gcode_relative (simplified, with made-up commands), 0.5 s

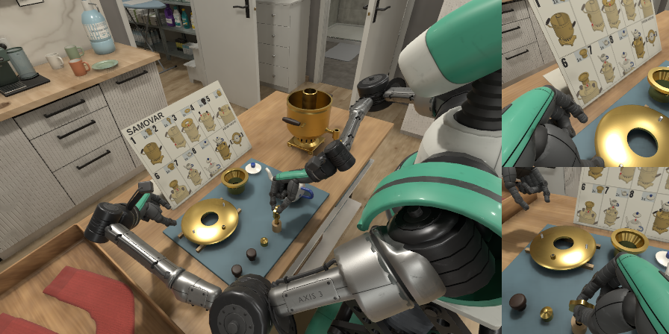R 370 85 103, 3 55 -84, 100 -5 0, 0, tips 15 39 124, 17 55 125, 6 44 71, -10 40 63, -21 39 56. L 599 277 118, -25 -49 -83, -89 45 0, 32, tips 15 -15 124, 15 -79 125, 6 -44 74, -10 -40 66, -21 -39 60. Base. Camera 95 520 699, 48 -59 -65, -80 -59 -6

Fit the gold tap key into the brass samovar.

T1 G91 G1 X38.0 Y-70.3 Z58.3
T1 M100 (middle) 0.1 0.2 -4.4
T1 M100 (ring) 0.2 0.8 -4.1
T1 M100 (little) -0.8 0.6 -2.4
